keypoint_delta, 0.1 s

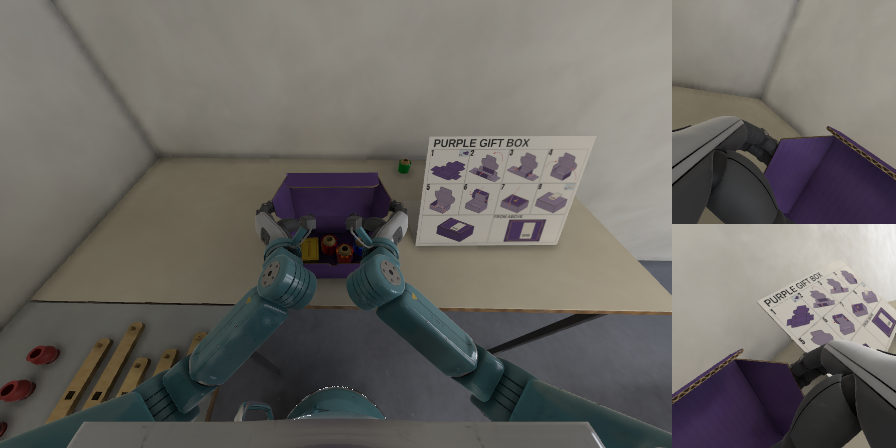R 86 386 364, -35 40 85, 92 -2 39, 80, tips 15 0 124, 21 95 125, 5 95 125. L -105 386 361, 33 41 85, 93 1 -37, 80, tips 15 0 124, 21 -95 125, 4 -95 125. Base. Head 0 50. Camera 1333, 0 77 64, 100 0 0

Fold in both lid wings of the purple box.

R510494499483503476462501497t500500500i500497500m499498500 L490495499520500476541499499t500500500i500503501m500501500 B500500500 E501500
